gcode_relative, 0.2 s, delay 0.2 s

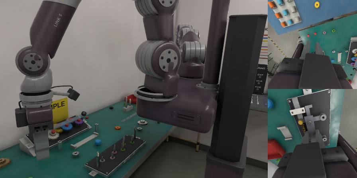R 261 -593 56, 0 0 -100, -100 0 0, 23. L 237 453 177, 0 0 -100, 89 -45 0, 20. Base. Camera -172 704 450, 50 -83 -24, -85 -52 4

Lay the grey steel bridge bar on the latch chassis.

T1 G91 G1 X-0.3 Y0.0 Z-2.3 A0.0 B-0.5 C0.0 S13.4
